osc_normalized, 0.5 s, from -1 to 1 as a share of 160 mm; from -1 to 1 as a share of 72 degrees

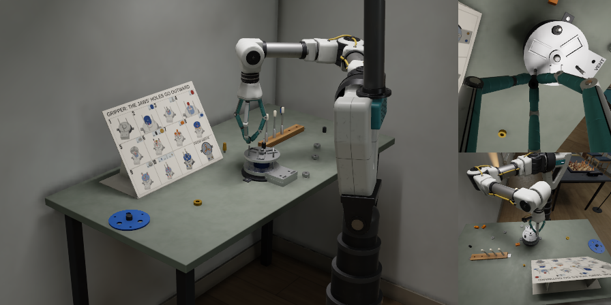R 440 -361 136, 0 1 -100, -91 42 0, 9, tips 0 -12 199, 8 5 198, -10 5 199. Base. Camera -204 1749 1043, 29 -87 -40, -95 -32 1

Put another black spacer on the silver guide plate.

[-0.019, 0.002, -0.050, 0.000, 0.000, 0.000, 1.00, 0.000, 0.000, 0.000, 0.000, 0.000, 0.000, 0.000, 0.000, 0.000, 0.000, 0.000, 0.000]
